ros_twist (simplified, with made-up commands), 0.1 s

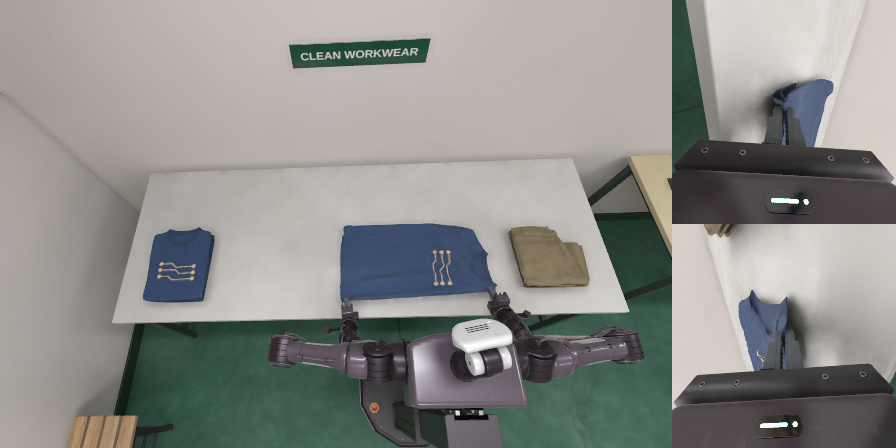R 387 -307 36, 84 5 -54, -54 -3 -84, 4. L 349 316 35, 84 5 -54, 54 3 84, 4. Base. Camera -15 298 1554, 44 4 -90, -1 -100 -4

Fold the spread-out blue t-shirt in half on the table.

right_twist: {linear: {x: -0.002, y: -0.004, z: -0.022}, angular: {x: 0.00, y: 0.00, z: 0.00}}
right_gripper: {position: 0.005}
left_twist: {linear: {x: -0.007, y: 0.000, z: -0.021}, angular: {x: 0.00, y: 0.00, z: 0.00}}
left_gripper: {position: 0.006}
cmd_vel: {linear: {x: 0.000, y: 0.000}, angular: {z: 0.00}}
